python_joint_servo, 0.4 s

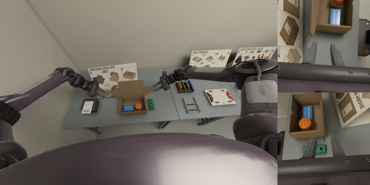R joints 83 42 -128 71 -13 43 -130, 548 -172 198, 1 72 -69, 100 -2 0, 32. L joints 61 52 -79 75 -63 18 -161, 516 233 206, 0 -54 -84, -100 0 0, 30. Torso joints 912. Base. Camera 124 -4 828, 53 -4 -85, -8 -100 0
right.servo_j([1.455, 0.737, -2.243, 1.234, -0.230, 0.758, -2.261])
right.gripper.move(0.032)
left.servo_j([1.063, 0.916, -1.374, 1.303, -1.095, 0.306, -2.812])
left.gripper.move(0.030)
torso.move(0.912)
base.move(0.000, 0.000, 0.000)

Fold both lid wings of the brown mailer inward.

right.servo_j([1.455, 0.741, -2.243, 1.240, -0.228, 0.753, -2.264])
left.servo_j([1.073, 0.774, -1.446, 1.007, -1.017, 0.613, -2.918])
torso.move(0.914)
